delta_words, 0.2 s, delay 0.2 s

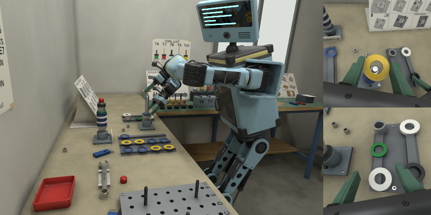R -60 400 1386, -63 70 -34, -47 0 88, 69. L -73 225 1236, -71 70 8, 11 0 99, 48. Base. Camera 463, 1 26 97, 100 -4 0

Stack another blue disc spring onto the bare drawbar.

R right 0 L right 2 down 20 near 1 tipaway 0 close 14 B500500500
